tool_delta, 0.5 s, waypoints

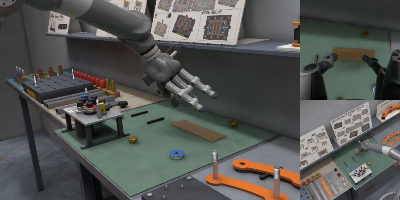R 78 298 998, 47 87 14, 53 -15 -84, 76, tips 0 -51 176, 30 122 159, 0 48 178, -30 124 157. Base. Camera 388, -2 27 96, 100 9 0

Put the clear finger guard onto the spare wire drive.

R504500522501500499500t500500500i500503497m500500500r500500500 B500500500
